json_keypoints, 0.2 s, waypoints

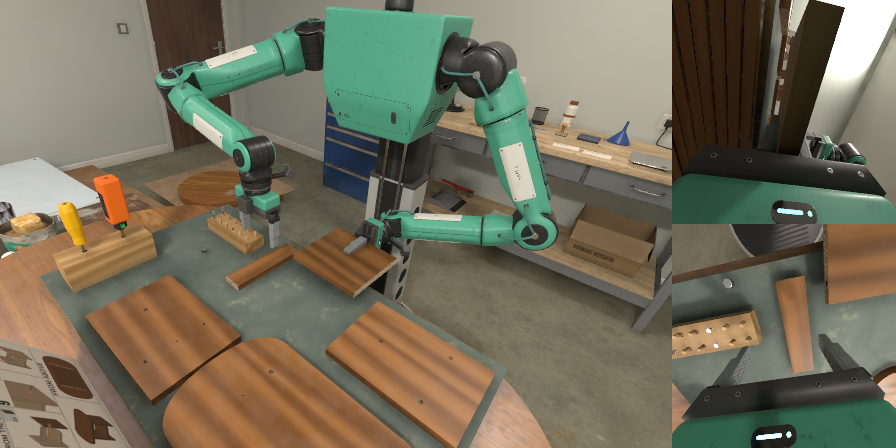R 473 -87 280, 0 0 -100, 8 100 0, 99. L 335 95 227, 100 -9 0, 0 1 100, 16. Base. Camera 970 472 772, -71 -47 -53, -59 81 6
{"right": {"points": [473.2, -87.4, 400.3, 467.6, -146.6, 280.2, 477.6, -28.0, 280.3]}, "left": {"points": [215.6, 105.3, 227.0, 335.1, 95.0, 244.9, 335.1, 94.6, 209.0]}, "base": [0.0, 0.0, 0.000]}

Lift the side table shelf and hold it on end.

{"right": {"points": [470.8, -107.8, 404.2, 466.7, -139.1, 284.2, 472.3, -76.5, 284.2]}, "left": {"points": [218.9, 102.3, 232.2, 338.5, 92.5, 243.0, 338.5, 91.2, 223.0]}, "base": [0.0, 0.1, 0.000]}
